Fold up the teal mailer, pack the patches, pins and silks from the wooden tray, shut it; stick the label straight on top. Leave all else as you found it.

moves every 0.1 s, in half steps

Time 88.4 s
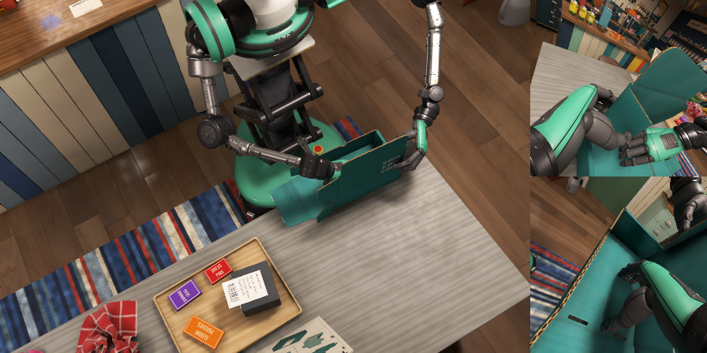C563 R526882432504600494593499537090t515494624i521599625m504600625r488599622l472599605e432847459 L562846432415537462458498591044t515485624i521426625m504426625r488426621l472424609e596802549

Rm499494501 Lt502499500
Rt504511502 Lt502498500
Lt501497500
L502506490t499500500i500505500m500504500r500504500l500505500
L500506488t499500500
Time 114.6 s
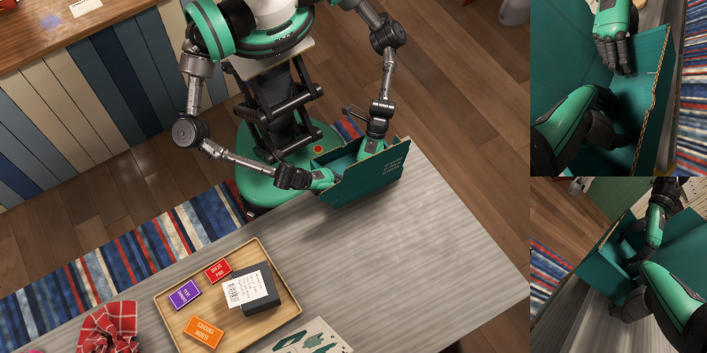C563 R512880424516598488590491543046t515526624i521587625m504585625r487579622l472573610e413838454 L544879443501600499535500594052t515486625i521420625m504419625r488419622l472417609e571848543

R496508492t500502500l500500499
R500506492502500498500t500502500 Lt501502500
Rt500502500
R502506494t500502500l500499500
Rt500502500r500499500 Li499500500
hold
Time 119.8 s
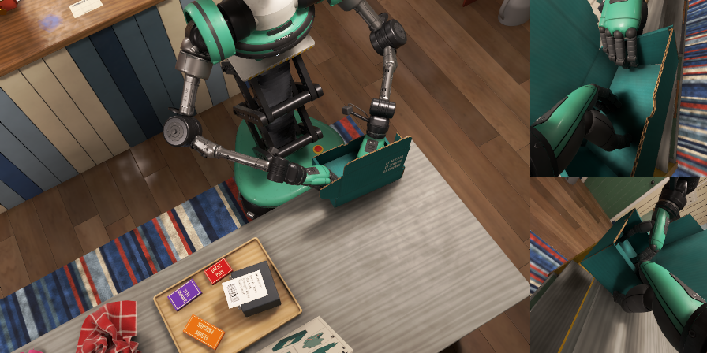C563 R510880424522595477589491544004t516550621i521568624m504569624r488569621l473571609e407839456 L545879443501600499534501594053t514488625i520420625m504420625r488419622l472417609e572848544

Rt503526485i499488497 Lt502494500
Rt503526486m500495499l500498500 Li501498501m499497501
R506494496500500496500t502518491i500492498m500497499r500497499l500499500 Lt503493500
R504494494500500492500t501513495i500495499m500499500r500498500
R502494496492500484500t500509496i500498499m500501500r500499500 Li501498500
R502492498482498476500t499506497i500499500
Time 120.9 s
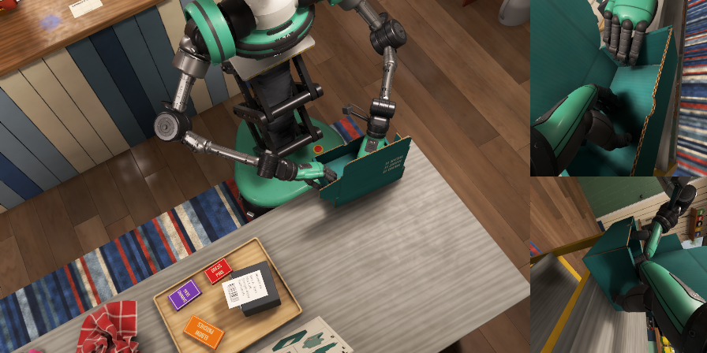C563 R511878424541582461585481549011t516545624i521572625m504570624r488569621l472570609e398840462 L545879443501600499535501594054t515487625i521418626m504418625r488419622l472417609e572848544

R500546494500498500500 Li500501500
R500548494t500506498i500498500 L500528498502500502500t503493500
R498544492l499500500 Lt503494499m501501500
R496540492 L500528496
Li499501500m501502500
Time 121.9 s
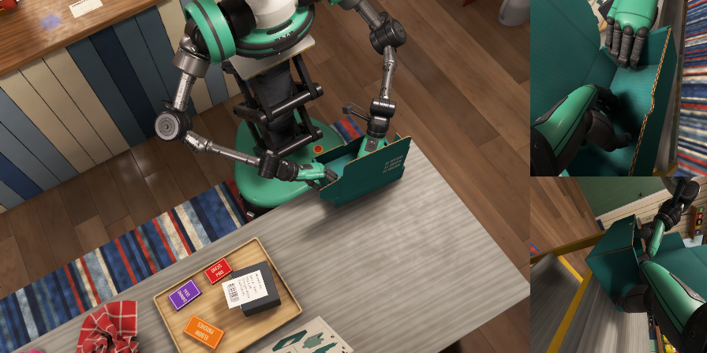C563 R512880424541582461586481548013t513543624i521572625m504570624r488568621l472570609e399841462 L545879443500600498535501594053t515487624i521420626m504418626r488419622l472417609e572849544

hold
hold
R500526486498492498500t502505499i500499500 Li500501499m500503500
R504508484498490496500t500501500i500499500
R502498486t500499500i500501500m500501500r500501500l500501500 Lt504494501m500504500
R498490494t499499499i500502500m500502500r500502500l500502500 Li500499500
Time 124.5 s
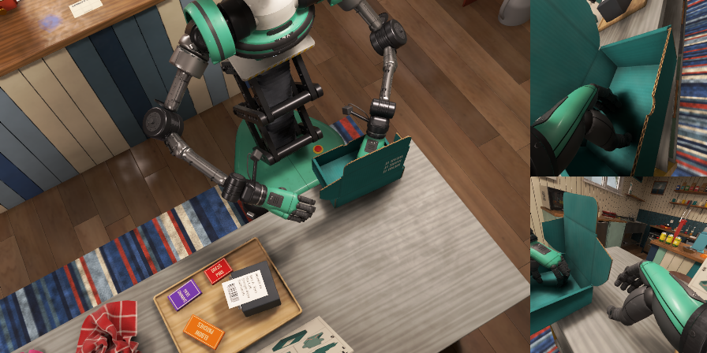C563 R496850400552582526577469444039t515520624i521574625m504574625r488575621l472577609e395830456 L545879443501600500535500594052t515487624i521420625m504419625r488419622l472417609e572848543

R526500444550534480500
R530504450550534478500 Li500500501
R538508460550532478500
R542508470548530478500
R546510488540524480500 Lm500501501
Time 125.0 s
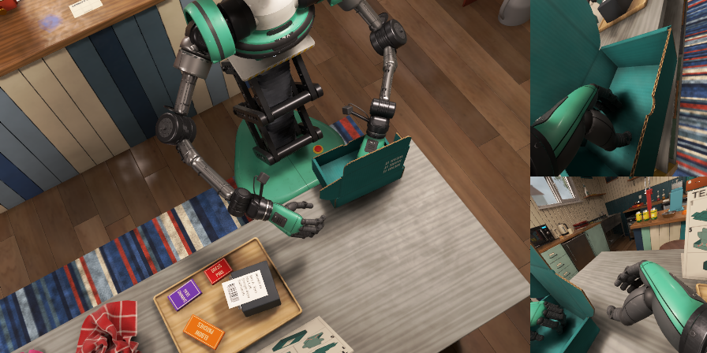C563 R504848391574555539553488416039t515520624i521574625m504574625r488575621l472577609e404834454 L545879443500600499535501594049t516484624i521421625m504420625r488419622l472417609e572849544

R544512506532518482500 Lt502494500i501499500
R536514520524512486500 Lt501496500
R524512530518508492500 Lt500498501
R508512536514504496500 Lt500499501
R500510542510500498500e448492520 Lt500500501i500499500m500500501
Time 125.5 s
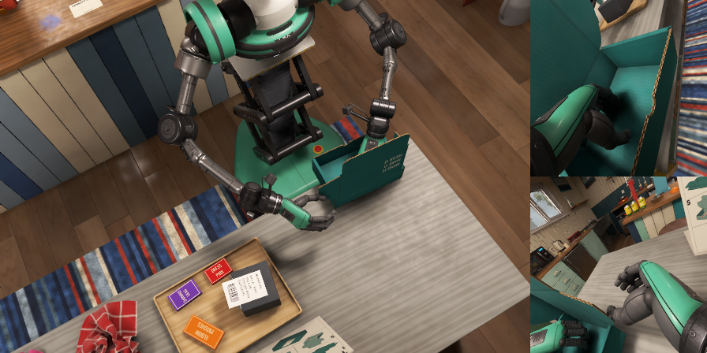C563 R511849396583539540543500410039t514520624i521574625m504574625r488575621l472577609e403837457 L545879443500600499535501594046t517481624i521420625m504421625r488419622l472417609e572849544

R498512546504500498500t501499500e444488520 Lt499501501
R504512548 Lt499502500m500499500
R518508546500502500500t502498500 Lt499503500
R534504540498504502500 Lt499504500m500498500
R548500532t502496501 Lt499504501m500497501
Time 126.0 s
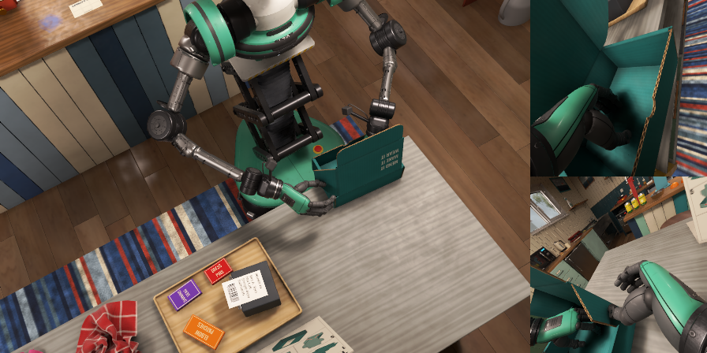C563 R513849409584538539542501409036t514523623i521574625m504574625r488575621l472577609e395835459 L544879442500600499534501594047t516482624i521420625m504421625r488419622l472417609e572849543

R558502528500502500500t502494501 Lt498505501
R566504524500502500500 Lt498506501m501497501
R564504520t503495501 Lt498507500m501497501
R544504510t502497501 Lt498508500m501496501
Lt498509500
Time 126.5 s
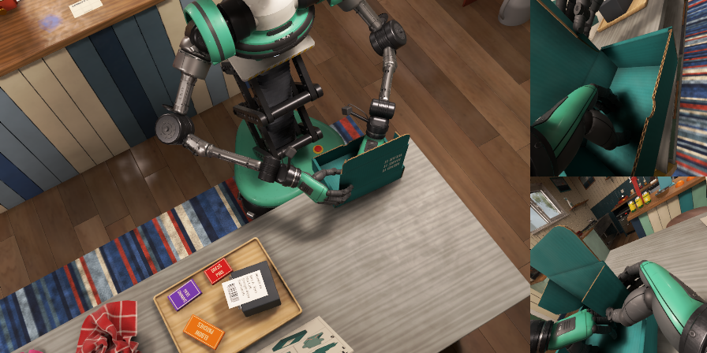C563 R526848416584538538541500409043t515516625i521574625m504574625r488575621l472577609e402837457 L544879442500600499534501594048t516483624i521420625m504420625r488419622l472417609e572849543

R506506494t501501500 Lt498509501
Rt501502500 Lt498510501
Rt501503499 Lt498510501i499500500
R506506492t500502499i500496500m500496500r500495500l500495500 Lt498511500
R510506492 Lt497512500i500501500m500498501
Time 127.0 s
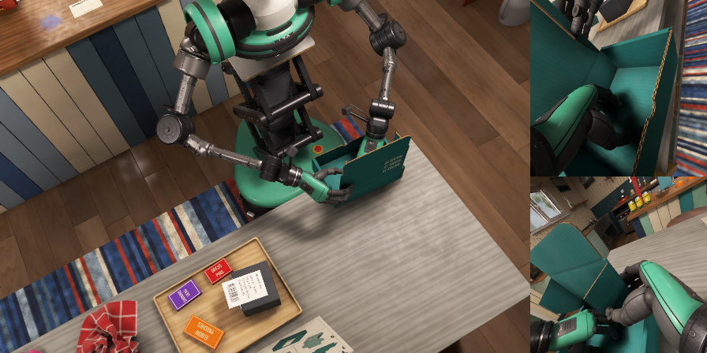C563 R526848416584538538541500409042t516517625i521574625m504574625r488575621l472577609e402837457 L544879442500600499534501594049t516483624i521420625m504419625r488419622l472417609e571849543

R512506492i500496500m500496500l500495500 Li501500500
R514508492t499500500i500496500m500496500r500496500l500495500 Lt497513500
R514508490i500496500m500496500r500496500l500495500
R514506490i500496500m500496500r500496500l500495500 Lt497513500m499497501
R512506490t500501500i500496500m500496500r500496500l500495500 Lt498511500
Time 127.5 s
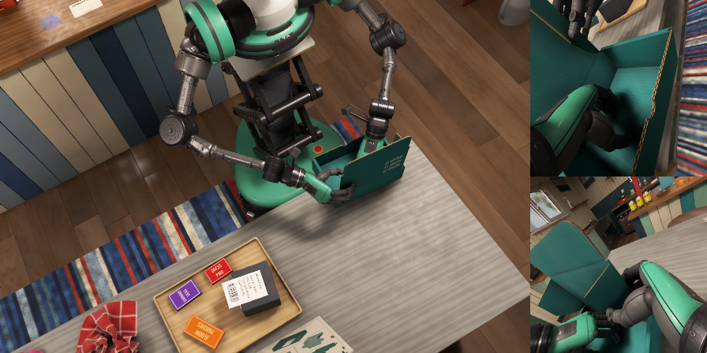C563 R528848415584538538541500409036t515516624i521567625m504567625r488567621l473567609e404838456 L544879442500600499534501594054t514488624i521420625m504420625r488419622l472417609e571849543

R510506490i500496500m500496500r500496500l500495500
R510508488i500496500m500496500r500496500l500495500 Lt501497500i500502500m500501500
R510506488i500496500m500496500r500496500l500495500 Lt502486500i499506500m500503500
R508506486i500496500m500496500r500496500l500495500 Lt503475498i499511499m500506499
R506506486i500495500m500496500r500496500l500495500 Lt503467495i499516498m500509499
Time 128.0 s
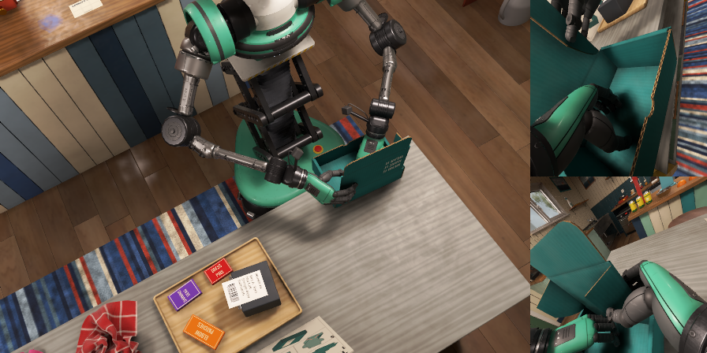C563 R530848414584538538541500409029t515516624i521560625m504561625r488560621l473559609e406838456 L544879443500600499535501594053t514490624i521421625m504421625r488419622l472417609e572849544

R506506486i500495500m500496500r500495500l500495500 Lt503471495i500513498m500506499
R506508486i500495500m500496500r500495500l500495500 Lt502484497i500502500m500501500
Ri500495500m500496500r500495500 Lt500502501i500495501m500496501
Ri500495500m500496500r500495500 Lt499520504i501486503m500492503r500503500l500503500
Ri500499500m500495500 Lt499523504i501480503m500488503r500501500l500500501
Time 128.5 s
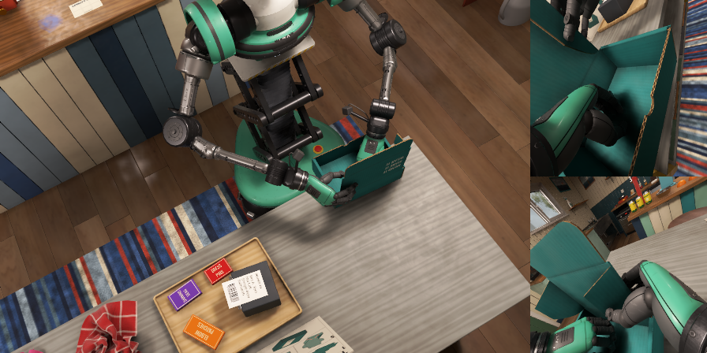C563 R530849413584538538541500409025t515515624i521555626m504555625r488554622l473553609e407838455 L544880443500600498535502594019t516466621i520435623m504428623r488419622l472417609e572849544

Rt500512499i500496498m500499499r500495500l500498500 Lt499526503i501478502m500487502r500499500
Rt502527495i499489495m500497498r500497499 Lt499524502i501481501m500489502r500499500l500499500
Rt504539489i499483492m501494496r501495498 Lt499523501i500488500m500492501r500499500
Rt504535487i499481491m501493496r501493496 Lt498521500i500501500m500495501
Rt503528489i498480491m501491497r501492496l500498500 Lt498518500i499508500
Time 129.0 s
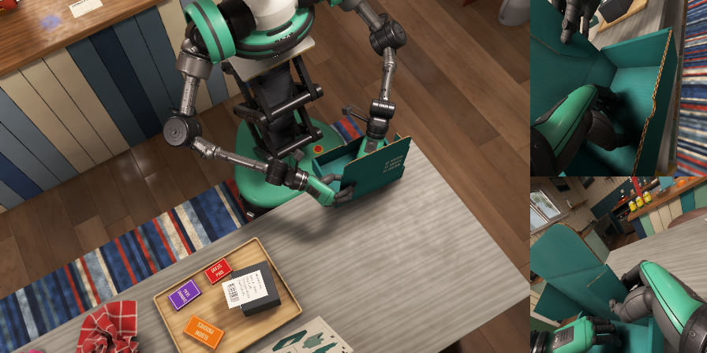C563 R530849413584538538541500409003t516532622i520550624m504551623r488550621l473551609e407838455 L544879442500600499535501594056t516485624i522410626m504417625r488419622l472417609e571849543

Rt503528489i498477490m500490497 Lt498515500i500509500m500497501
R502504494t501515495i500488495m500496498r501497498l500499500 Lm500498501
R502504498t500501499i500502500m500502499r500501500l500501500 Lt499508500i500504500
R502504500t500501499i499505500m501503499r500503501l500503500 Lt499504500m500499501
R502504502t500500499m500503500r500503501l500504500 Lt499500500i500504500
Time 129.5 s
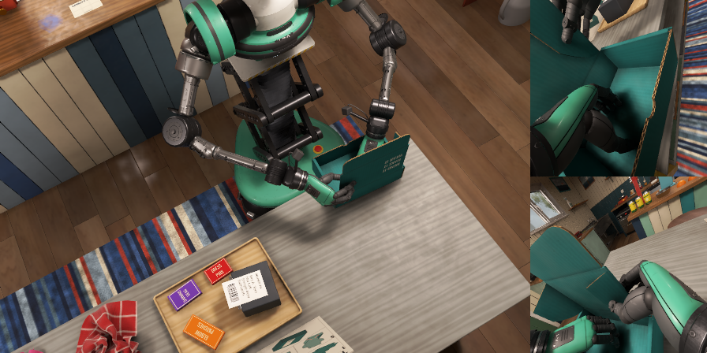C563 R530849413585538538541500409006t516530623i522550625m505550623r487550621l473550609e407838456 L544879442500600499534501594066t514498625i521417626m504417625r488419622l472417609e571849543

R500504500t500499499i499503499m500503500r500503500l500504500 Lt500496500m500500501
R498504500t501499500i499502499m500503500r500503500l500503500 Lt500494499i500504499
R496504498t501492501i500514500m500513500r500510500l500512500 Lt500492499m500501501
R494506498t501484502i500523500m500520501r501525500l499518500 Lt500490500i500504500m500502501
R488506496t500477501i500526500m500523501r502530498l500520501 Lt500488500i500500501
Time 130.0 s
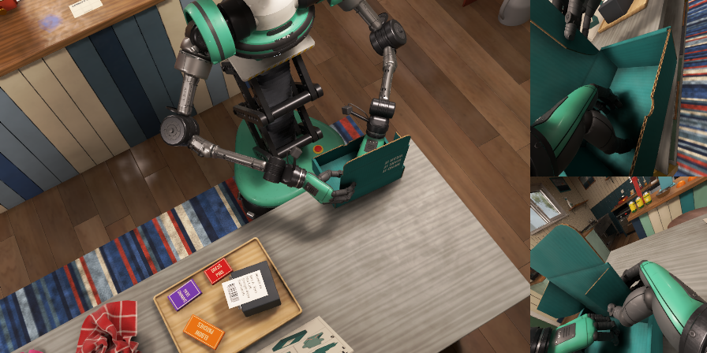C563 R529848415585538538541500409030t516520624i520566625m505565624r487564622l472564609e405838456 L544879443500600498535502594062t514496624i521422625m504415625r488419622l472417609e572849544

R482508492t500479499i500515500r501518499l499515501 Lt501488500i500498500m500505501
R474506486t500485499r500505500l500511499 Lt501488500i500498500
R466506484t502492499i501500501l500507499 Lt501488500i500497500m500506501
R452506478t500502501 Lt501488500i500499500m500507501
R438506472t499508501r500499500 Lt501489500m500507500
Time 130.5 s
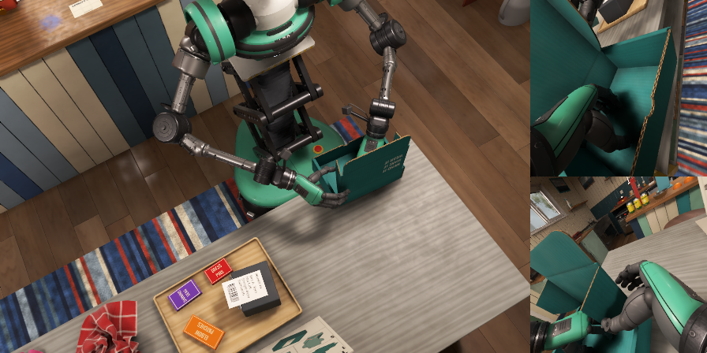C563 R522848414585538538541500409067t516498623i521581625m505580625r488581622l472582609e398836458 L544879443500600498535502594056t514489624i521420625m504416626r488419622l472417609e572849544

R438504482498496508500t499510501e438462514 L504506498502498500500t501490500m500508500
R450502510494492522500t500508501 L504466494496498502500m500508500
R464500534490490536500t500506500 L504424492490496502500t501495500m500506500
R470500546488492540500t500505500 L504398500486496502500t500505500m500499499
R474502550488494542500t500504500 L506404520486494502500t500507500m500496499
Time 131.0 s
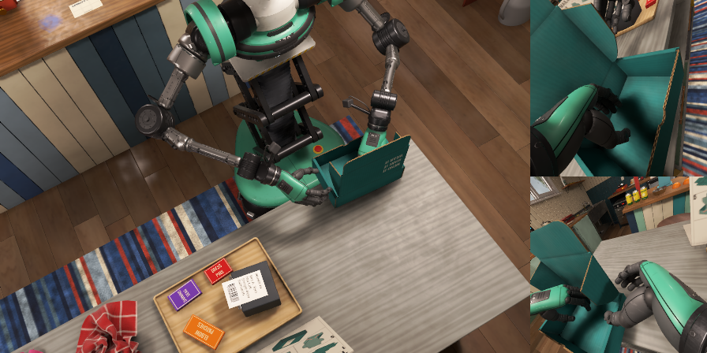C563 R508848416575553539545503411055t515510625i521580626m505580625r488581622l472583609e388825458 L545869442500600494533506594042t516479624i521420625m504424626r488419622l472417609e574847544

R478504552486494542500 L512414542486494502500
R486504550484494540500 L524428562490492500500t500504500m500497500
R494508552484496540500 L534438576492490500500
R506512556484498540500 L546448582494490502500
R518514558482500540500 L558456582498488504500
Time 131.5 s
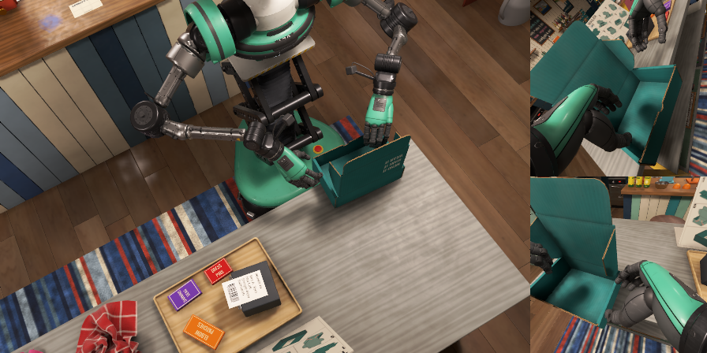C563 R503850431547582532546508412052t515513625i521580626m505580625r488581622l472583609e388821456 L551848458500598482526517595052t515486624i521420625m504420625r488419622l472417609e582843559

R532518556480500540500 L570462576502488504500
R544520554478500538500 L580464568504486502500
R554522552478500538500 L586466562506484502500e520454584
R560524552478502538500 L590468558508482502500e514456576
R564526550476502536500 L592468556508482500500e510456572
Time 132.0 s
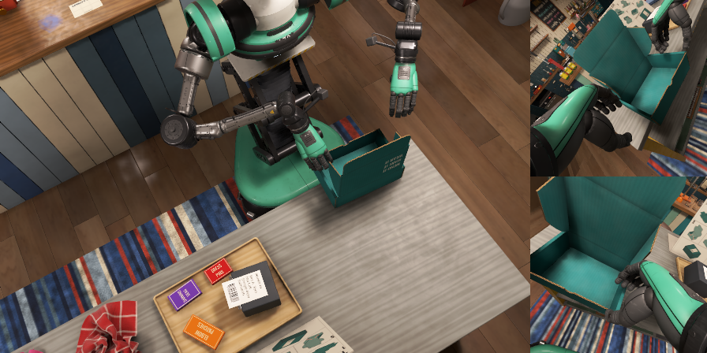C563 R513855444518597515543506410052t515513625i521580626m505580625r488581622l472583609e412828448 L570838476500599485513515598052t515487624i521420625m504420625r488419622l472417609e587833578

R570528548476502536500 L592468554508482498500e506460566
R558522538480502528500 L572474542506486498500
R532512520490500516500 L540488520
hold
R498504494500500500500 L498502494502498500500
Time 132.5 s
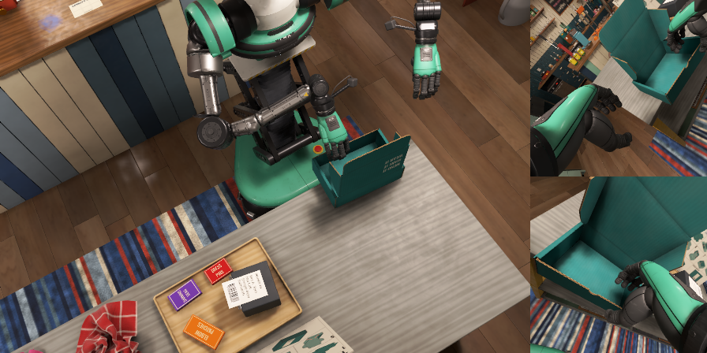C563 R523859452499600502541502409052t515513625i521580626m505580625r488581622l472583609e434829447 L584832485502599488504512599052t515487624i521420625m504420625r488419622l472417609e588828587

hold
hold
hold
hold
R500502500
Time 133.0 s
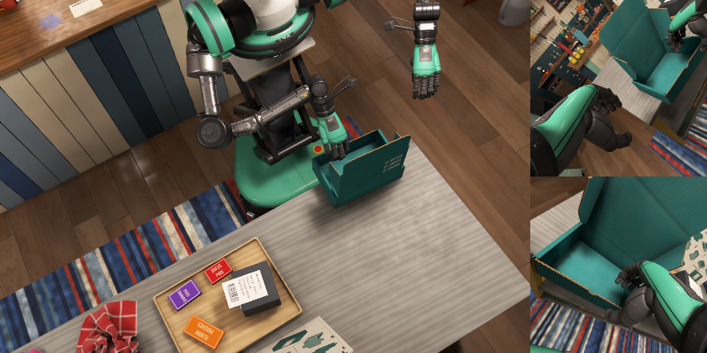C563 R523859452499600502541502409052t515513625i521580626m505580625r488581622l472583609e434829447 L584832485502599489503511599052t515487624i521420625m504420625r488419622l472417609e589827587

R500502502 L500500496
hold
hold
hold
R504528498t500505500i500495500m499496501r500495500l500495500
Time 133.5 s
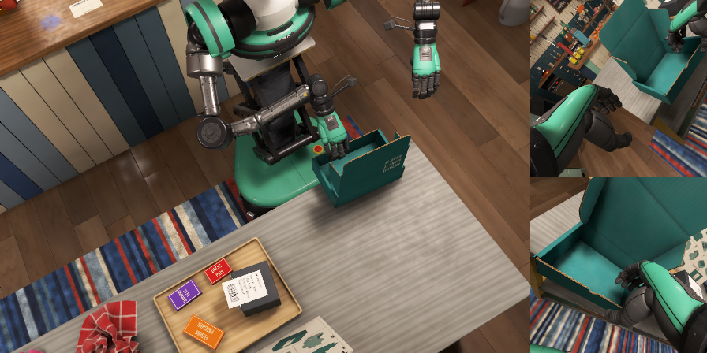C563 R523859452499600502541502409052t515513625i521580626m505580625r488581622l472583609e434829447 L583832486503599489503511599052t515487624i521420625m504420625r488419622l472417609e589827587

R506556498
R506572500i500495500m500496501r500495500e490518508
R506568502t499504500i500494500m500495500r500495500l500495500
R504544500t499504500i500494500m500494500r500495500
R502520500t500505500i500494500m500494500r500495500l500495500
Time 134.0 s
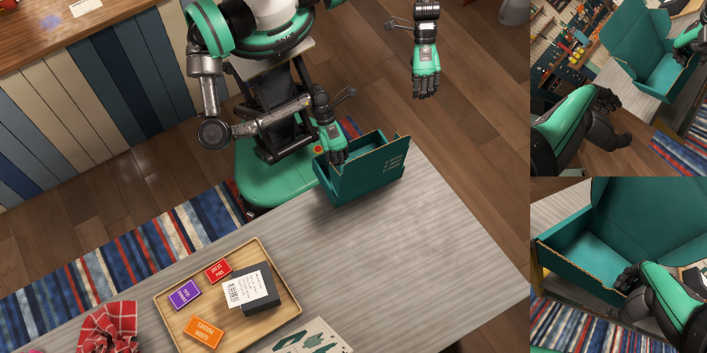C563 R524872453499600502541502409036t515520625i521571626m504572626r488572622l472575609e433833449 L583832486503599489503511599052t515487624i521420625m504420625r488419622l472417609e589827587

Rt500505500i500494500m500494500r500495500l500495500
Rt500505500i500494500m500494500r500495500l500495500
Rt500505500i500494500m500494500r500495500l500495500
Rt500505500i500494500m500494500r500495500l500495500
Rt500506500i500494500m500494500r500495500l500495500
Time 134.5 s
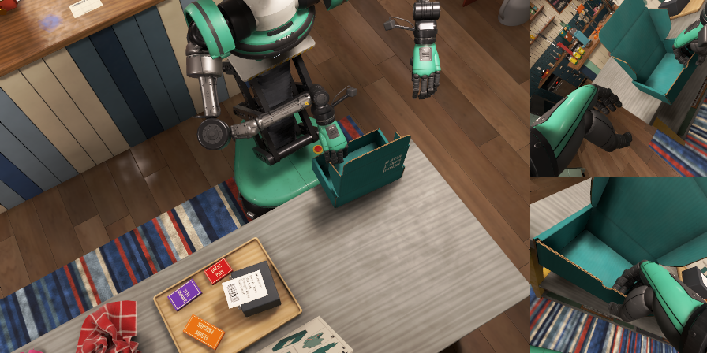C563 R524872453499600502541502409021t515527625i521562626m504564626r488565622l472568609e433833449 L583832486503599489503511599052t515487624i521420625m504420625r488419622l472417609e589827587

Rt500506500i500494500m500494500r500494500l500495500
Rt500506500i500494500m500494500r500494500l500494500
Rt500506500i500493500m500494500r500494500l500494500
Rt500506499i500493499m500494499r500494500l500494500
Rt500506499m500494499r500494500l500494500
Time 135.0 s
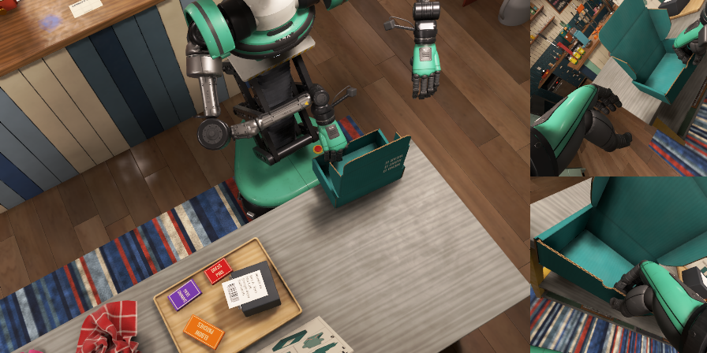C563 R524872453499600502541502409003t515535625i521553626m504554626r488556622l472559609e433833449 L583832486503599489503511599052t515487624i521420625m504420625r488419622l472417609e589827587

Rt500506500r500495500l500494500
Rt501513495i499493497m500497498r500493500l500492500
Rt503526488i498486494m501494496
Rt505536480i498480490m501491495r501493497
Ri498480490r502492496
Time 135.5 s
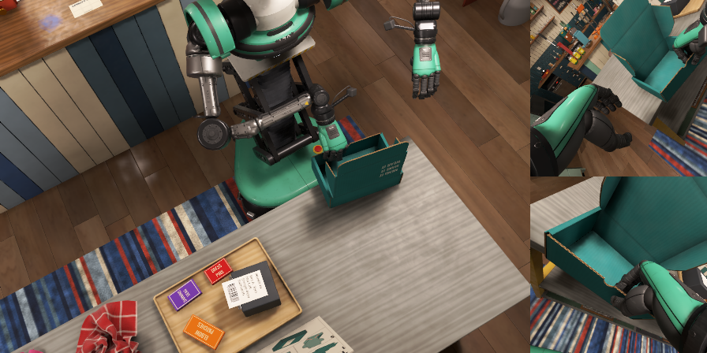C563 R524872453499600502541502409000t516539624i520552625m504551624r487549622l472550609e433833449 L583832486503599489503511599052t515487624i521420625m504420625r488419622l472417609e589827587

Ri499478489
Rr501495497
hold
hold
R488504464500496500500
R474504432500492500500
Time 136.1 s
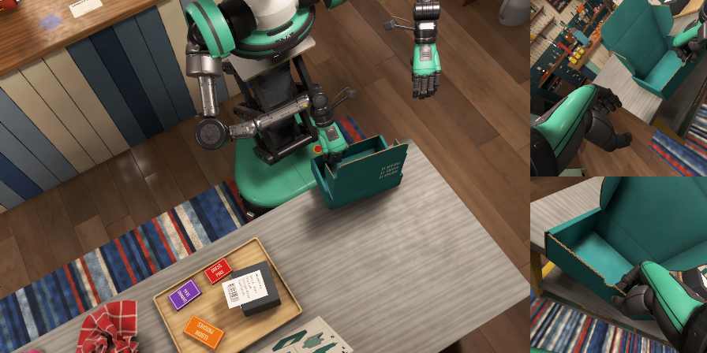C563 R522872449499600501543501410000t516539624i520552625m504551625r487549622l472549609e431833449 L584832486502599488503511599052t515487624i521420625m504420625r488419622l472417609e589827587

R464502410502490500500
R466502410502490500500
R466502410500490502500
R468504412500490500500t503533482e446472496
R468504412500490500500
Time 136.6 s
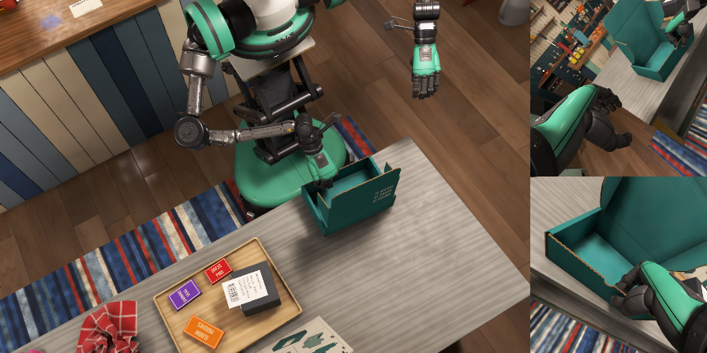C563 R513872427499600502551502414000t516539624i520552625m504551625r487549622l472549609e417827447 L583832486502599489503511599052t515487624i521420625m504420625r488419622l472417609e588827587

R466502412500490500500
R466502412500490500500
R468502412500490500500
R468502410500490500500
R468502410500490500500
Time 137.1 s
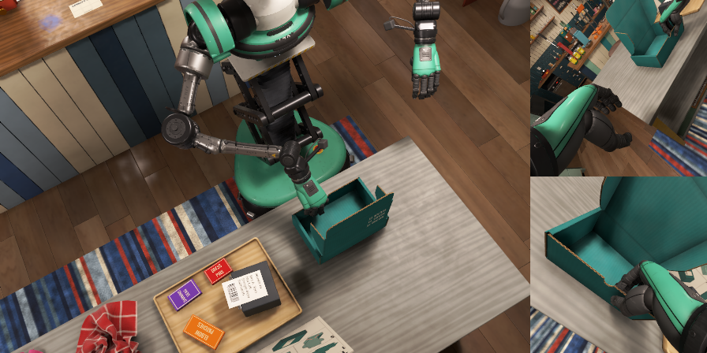C563 R504872406499600502559502419000t516539624i520552625m504551625r487549622l472549609e410823447 L583832486502599489503511599052t515487624i521420625m504420625r488419622l472417609e588827587

R468504412500490500500
R468504412500490500500
R468504410500492500500e490480496
R470502414500492500500
R482502444
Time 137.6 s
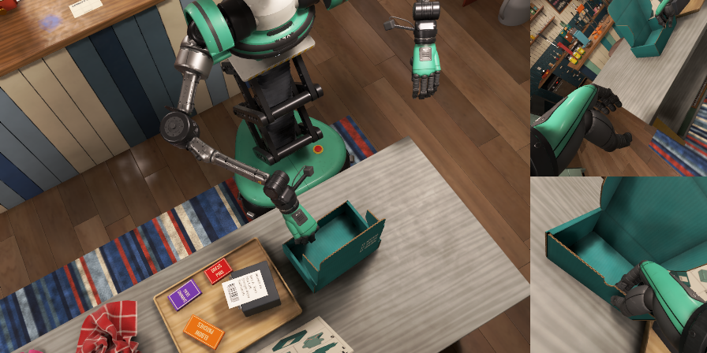C563 R496872385499600502565502424000t516539624i520552625m504551625r487549622l472549609e410820445 L583832486503599489503511599052t515487624i521420625m504420625r488419622l472417609e588827587

R494504476
R502504496
hold
hold
Rt501518493i499488495m500496498r500498499
Rt500499500i500499500m500499500r500499500
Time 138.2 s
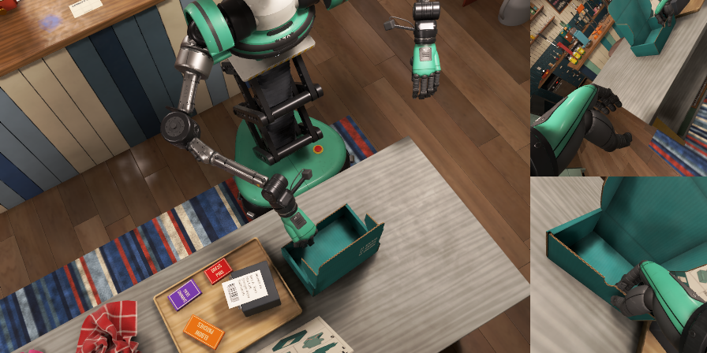C563 R496872384499600502565502424000t516539624i520552626m504551625r487549622l472549609e411820445 L583832486503599489503511599052t515487624i521420625m504420625r488419622l472417609e588827587

Ri500501500m500501500r500501500l500501500
Rt500499500i501502500m500502500r500502500l500502500
Rt500500499i500502500m500503500r500503500l500503500
R502502496500498500500t500499500i500503500m500503500r500503500l500504500
Rt500492499i500510499m500509500r500511500l500510500
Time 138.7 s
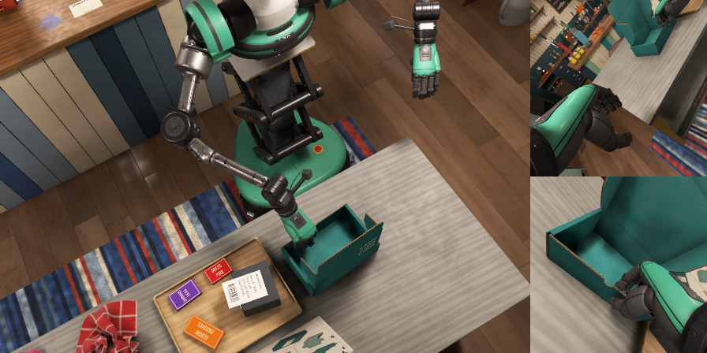C563 R496872384499600502565502424003t516536624i520555626m504554625r487552622l473552609e411820445 L583832486503599489503511599052t515487624i521420625m504420625r488419622l472417609e588827587

Rt500487500i500516500m500513500r500516500l499517500
Ri501513500m500514501r501512500l500513500
Rr500510500l500508500
Rl501506500
Rm500501500l500505500
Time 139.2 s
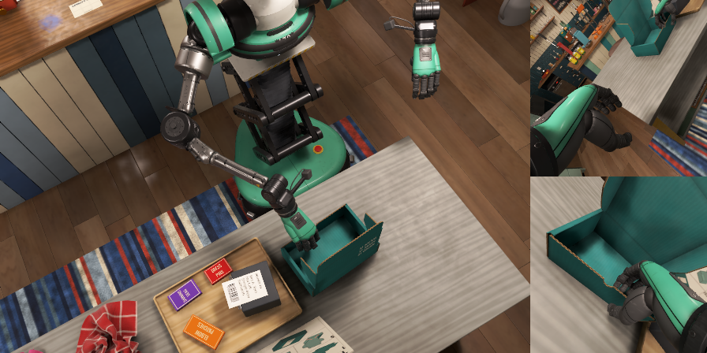C563 R496872384499600501566502425031t516524624i521570626m504569626r488568622l472568609e411820445 L583832486503599489503511599052t515487624i521420625m504420625r488419622l472417609e588827587

R502490498
R502462498
R502436496502502500500
R500426496
R490438496500510500500
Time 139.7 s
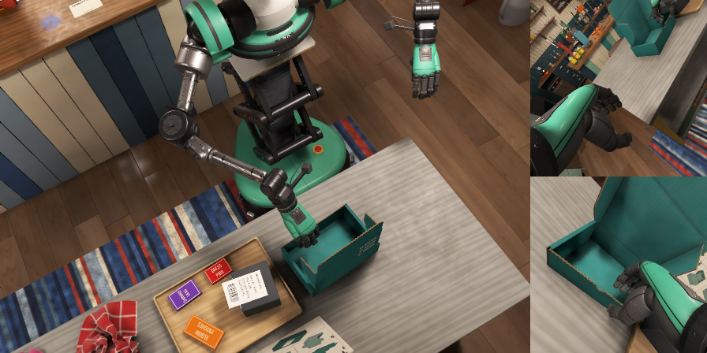C563 R496863384499600502565502424032t516523624i521570626m504570625r487571622l472573609e410816444 L583832486503599489503511599052t515487624i521420625m504420625r488419622l472417609e588827587

R470460498500524500500
R454476498502538502500
R448480498502542502500
R450480498502542502500
R450482498502542500500
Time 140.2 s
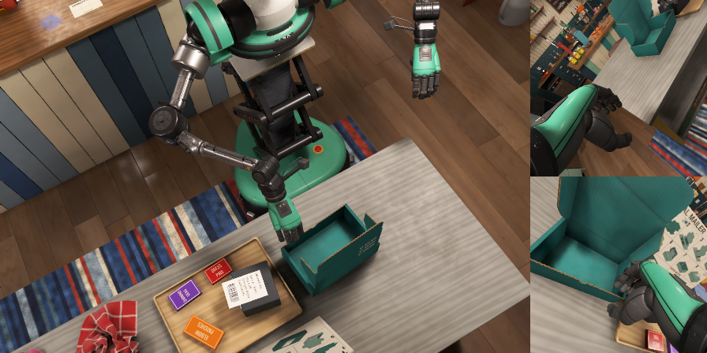C563 R485852384499600503541503409032t516523624i521570626m504570625r487571622l472573609e404813445 L583832486503599489503511599052t515487624i521420625m504420625r488419622l472417609e588827587

R462486498500534500500
R480496496500518502500
R496502496
R502504496
hold
